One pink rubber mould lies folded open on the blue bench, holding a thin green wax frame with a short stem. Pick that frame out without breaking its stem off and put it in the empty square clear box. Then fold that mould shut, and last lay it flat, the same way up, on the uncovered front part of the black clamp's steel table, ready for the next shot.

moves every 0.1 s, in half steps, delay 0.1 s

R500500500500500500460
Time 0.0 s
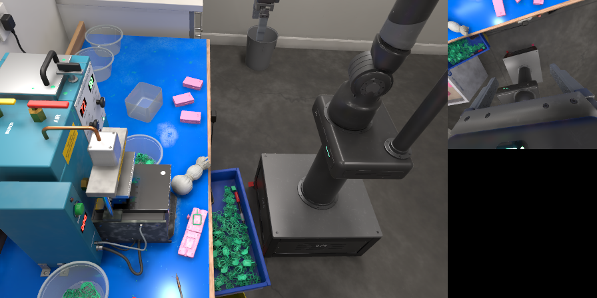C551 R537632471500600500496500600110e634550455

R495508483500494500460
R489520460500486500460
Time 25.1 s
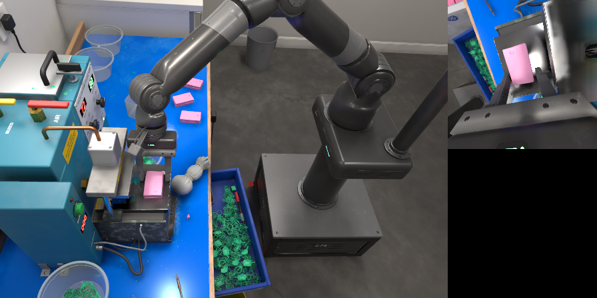C551 R472679365501595469400500496054e545592444

R514432501
R532428502
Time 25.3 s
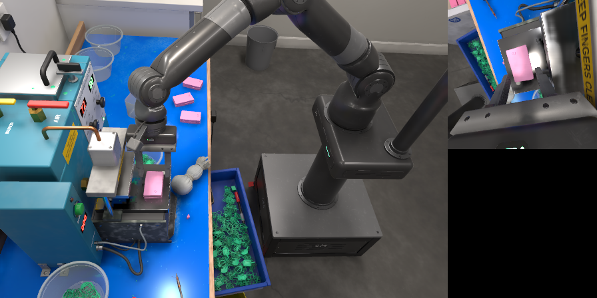C551 R472672365501595469400500496054e546591444

R547430502
R553438501
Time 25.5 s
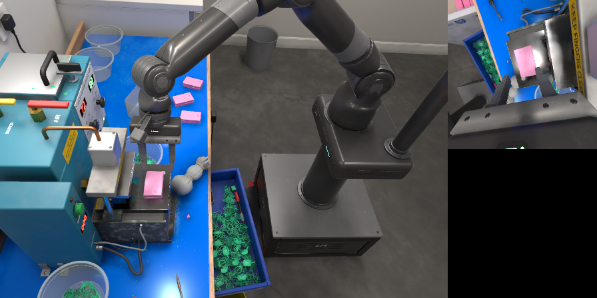C551 R476665365501595469400499496054e550586445

R544454502
R532468502
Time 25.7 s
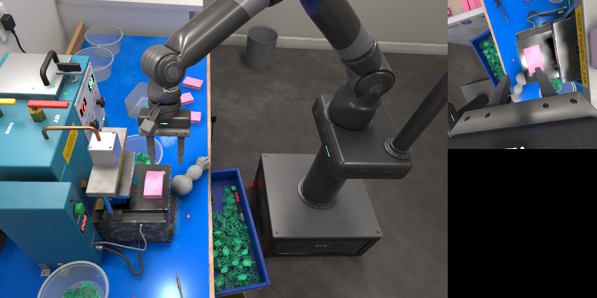C551 R482659365501595469400499496054e555581446

R514484501
R506494499
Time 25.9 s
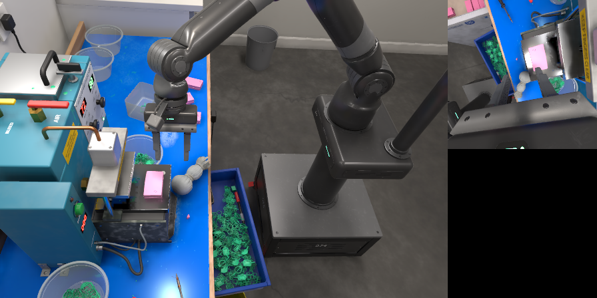C551 R484656365501595469400499496054e558578447

hold
hold
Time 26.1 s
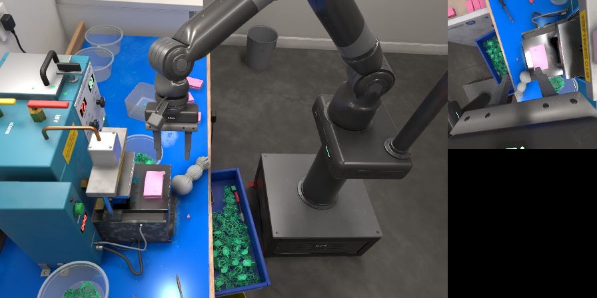C551 R485656365501595469400500496054e558578447

R480518499
R460540499
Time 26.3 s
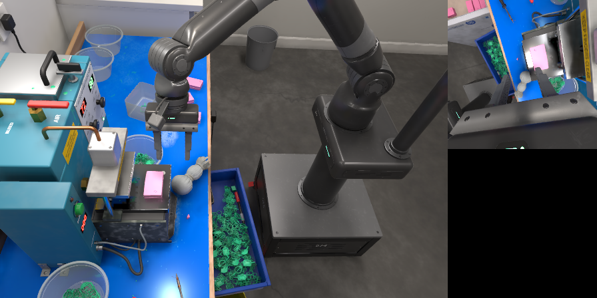C551 R483657365501595469400500496054e557579447

R443562498
R443570498
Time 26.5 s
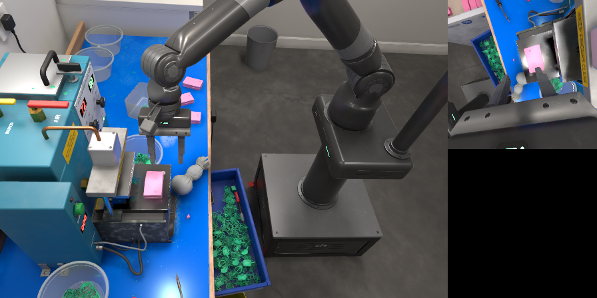C551 R479661365501595469400500496054e555581446

R458570497
R480560499
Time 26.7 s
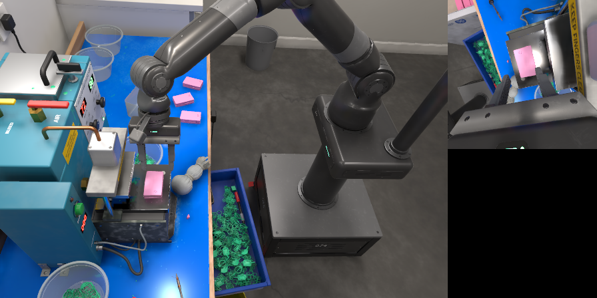C551 R473669365501595469400500496054e549587444

R496546499
R499536502
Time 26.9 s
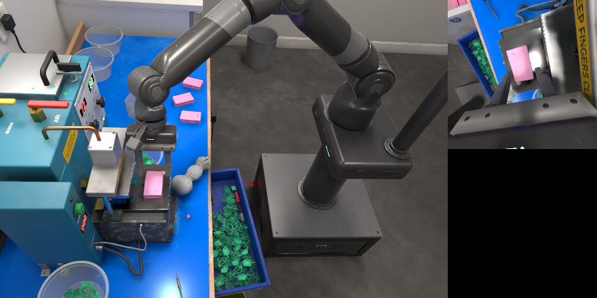C551 R472675365501595469400500496054e547591444

R500518500
hold
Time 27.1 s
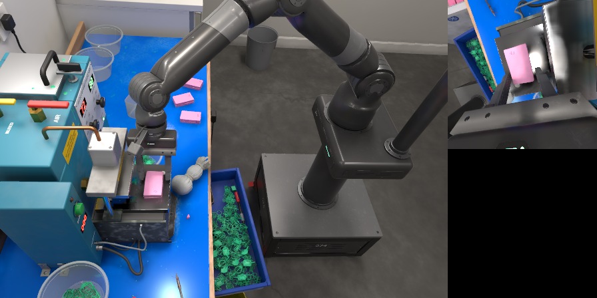C551 R472678365501595469400500496054e545592443

hold
R500498500500500500494
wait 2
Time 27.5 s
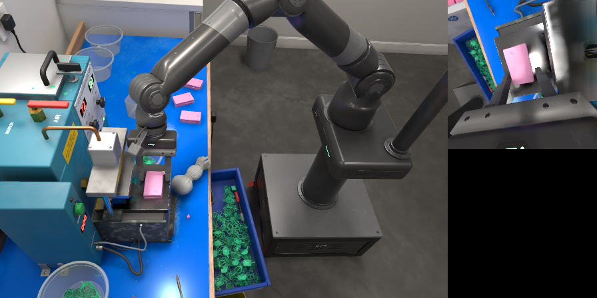C551 R472678365501595469400500496054e545592443

hold
R500500500500500500494
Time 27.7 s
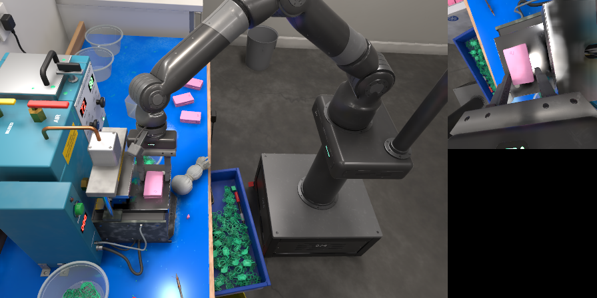C551 R472678365501595469400500496048e545592443

R500500500500500500494
R500500500500500500494
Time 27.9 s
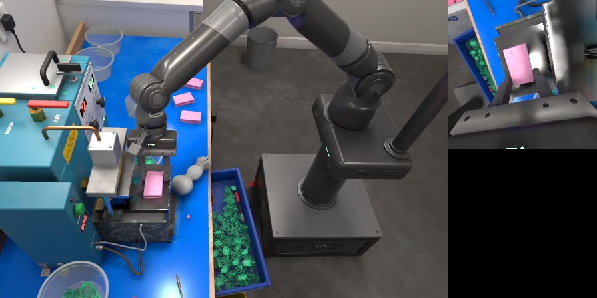C551 R472678365501595469400500496044e545592443

hold
hold
R500500500500500500494
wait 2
R503478500
R510460500
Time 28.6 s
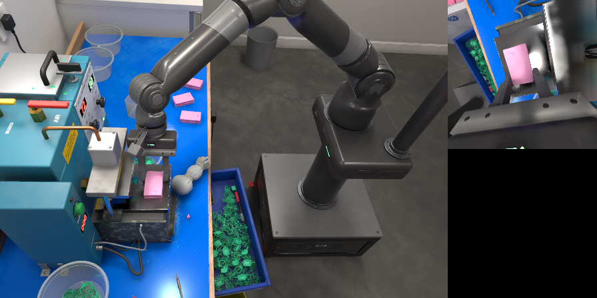C551 R472678365501595469400500496044e546592443

R532454502
R552466503
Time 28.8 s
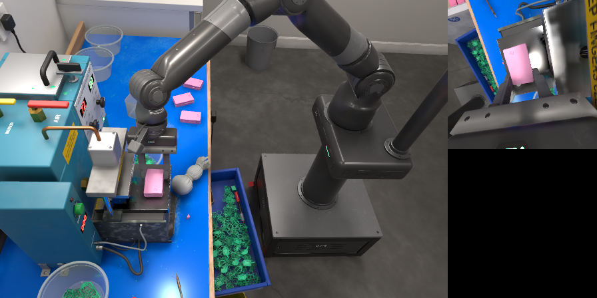C551 R473674365501595469400500496044e547590444

R554476503e529464521
R540488501e520476516
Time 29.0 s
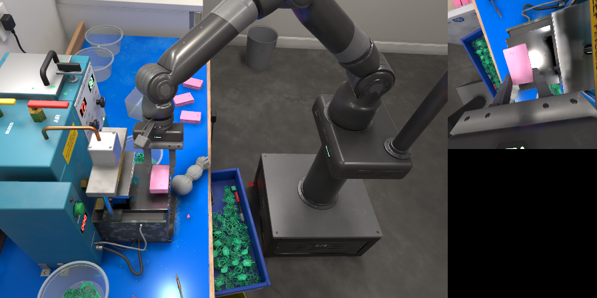C551 R478671365501595469400500496044e550586445

R522496502
hold
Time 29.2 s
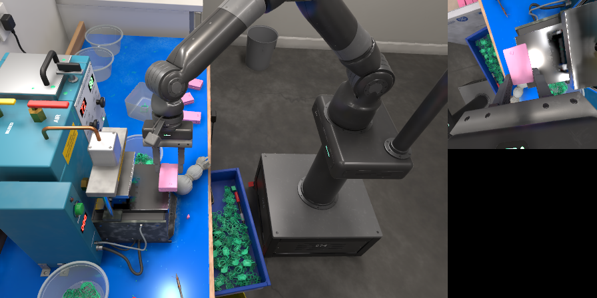C551 R482670365501595469400500496044e553583447

hold
hold
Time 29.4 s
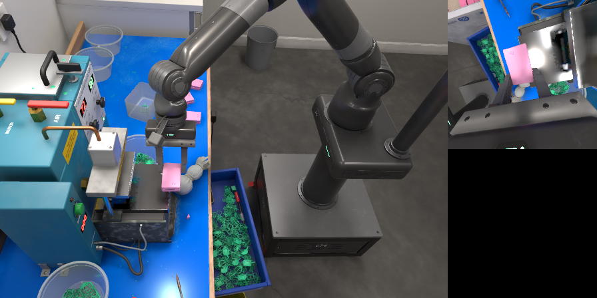C551 R483669365501595469400500496044e553582447

R471506497
R446516497
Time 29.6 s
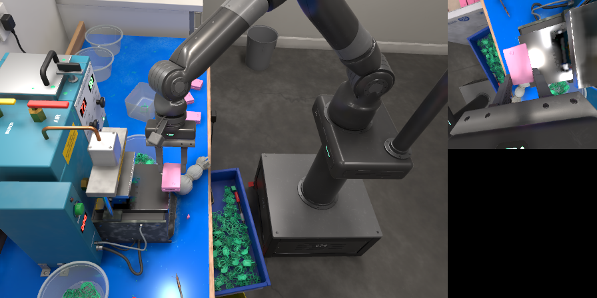C551 R483669365501595469400500496044e553582447

R443530498
R458536497
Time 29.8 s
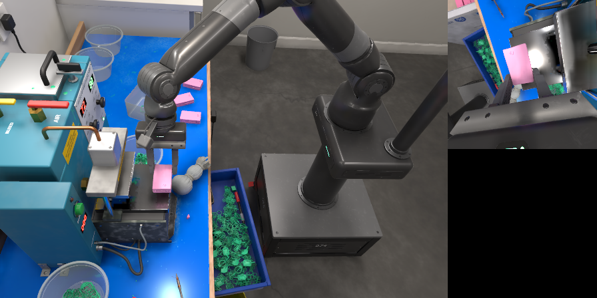C551 R476672365502595470400500496044e550586446

R476536498
R490528500
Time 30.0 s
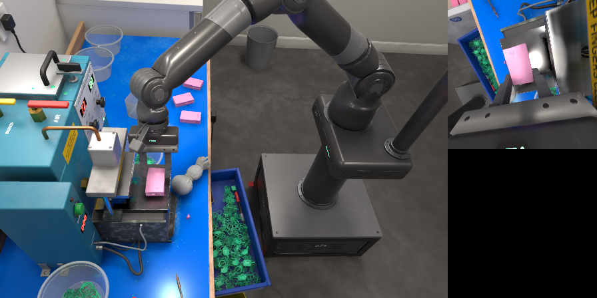C551 R473676365502595470400500496044e546591444

R497514500
hold
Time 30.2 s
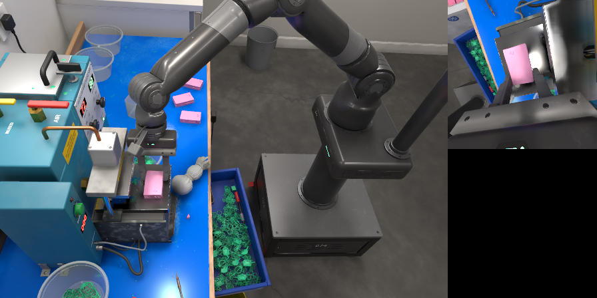C551 R472678365501595469400500496044e545592444

hold
R500500500500500500510
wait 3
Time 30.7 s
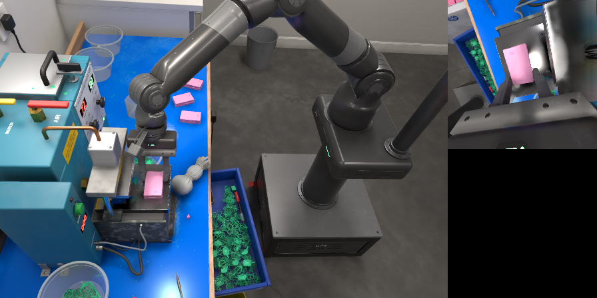C551 R472678365501595469400500496044e545593444

hold
hold
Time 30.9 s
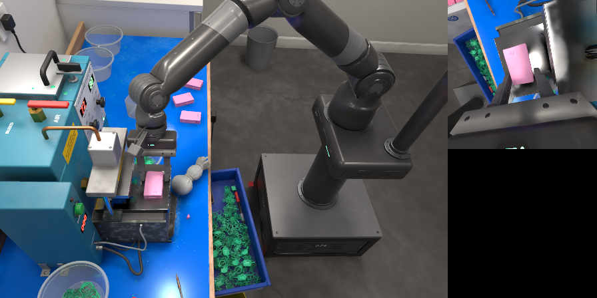C551 R472678365501595469400500496053e545593444

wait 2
R500476500
R503452500
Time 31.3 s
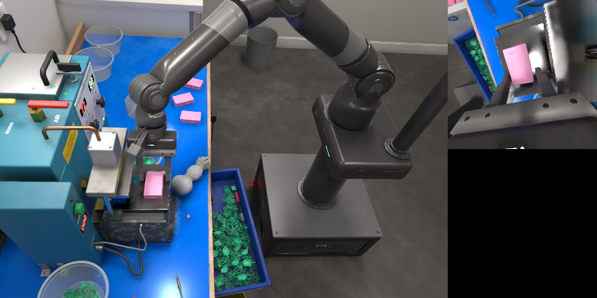C551 R472678365501595469400500496054e545593444

R517432501
R532428502
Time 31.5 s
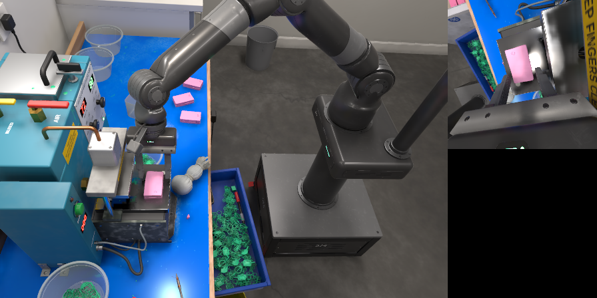C551 R472674364501595469400500496054e546591444

R544430502
R550438502
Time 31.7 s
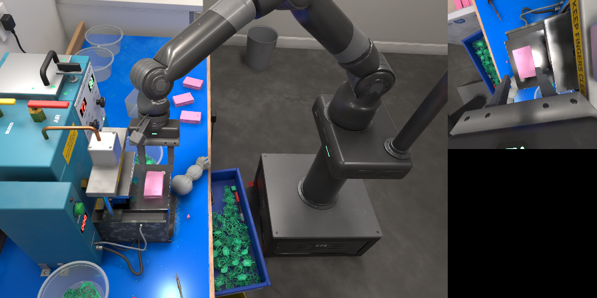C551 R475667365501595469400500496054e550587445

R546454501
R532468502
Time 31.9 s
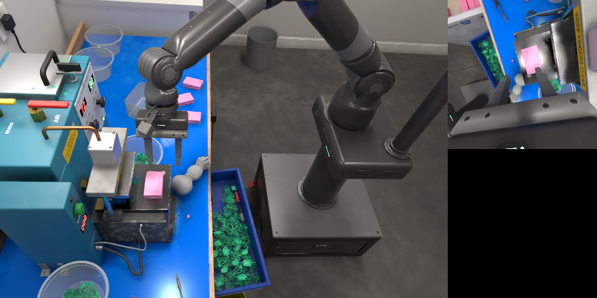C551 R482659365501595469400500496054e556579447

R516484503
hold
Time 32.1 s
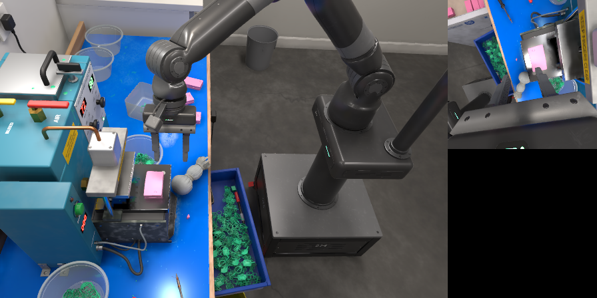C551 R484657365501595469400500496054e557578447

hold
hold
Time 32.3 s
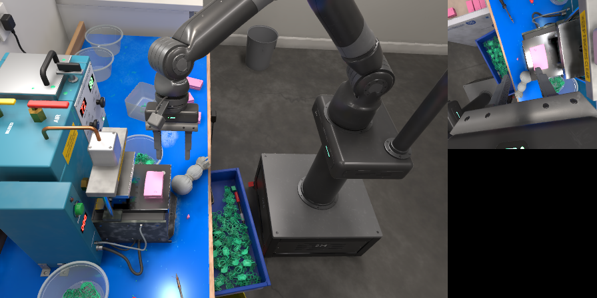C551 R485656365501595469400500496054e558578447

hold
hold
